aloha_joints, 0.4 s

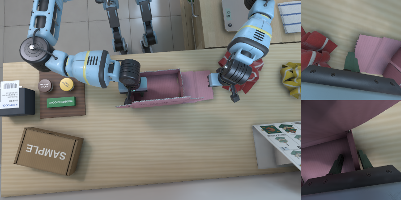R joints 126 21 -94 94 -97 85 -99, 558 -58 16, 22 -1 -97, -13 -99 -2, 47. L joints 131 44 -99 83 -81 89 -149, 586 295 30, -1 -2 -100, -11 -99 2, 0. Torso joints 363. Base. Camera 695 -34 860, -12 4 -99, 21 98 2
[2.284, 0.772, -1.728, 1.443, -1.419, 1.556, -2.597, 0.00, 2.201, 0.358, -1.632, 1.633, -1.696, 1.483, -1.729, 0.43, 0.363, 0.000, 0.000, 0.000]

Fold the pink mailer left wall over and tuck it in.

[2.285, 0.775, -1.650, 1.408, -1.295, 1.568, -2.614, 0.00, 2.188, 0.348, -1.647, 1.626, -1.700, 1.481, -1.733, 0.43, 0.362, 0.000, 0.000, 0.000]
